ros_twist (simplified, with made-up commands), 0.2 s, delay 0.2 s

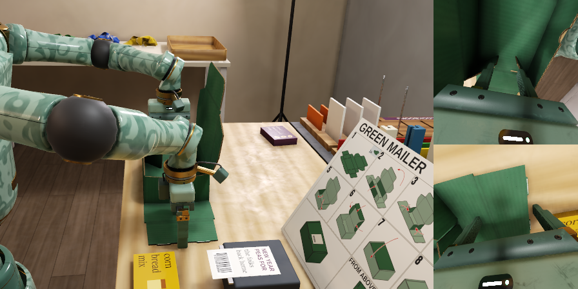R 517 -208 15, 1 4 -100, -7 -100 -4, 110. L 543 111 79, 2 0 -100, -100 9 -2, 50. Base. Camera 377 -988 542, 24 89 -39, 97 -25 4

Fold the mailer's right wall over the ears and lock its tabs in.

right_twist: {linear: {x: 0.005, y: 0.023, z: 0.002}, angular: {x: 0.00, y: 0.00, z: 0.00}}
right_gripper: {position: 0.110}
left_twist: {linear: {x: 0.000, y: 0.000, z: 0.000}, angular: {x: 0.00, y: 0.00, z: 0.00}}
left_gripper: {position: 0.050}
cmd_vel: {linear: {x: 0.000, y: 0.000}, angular: {z: 0.00}}
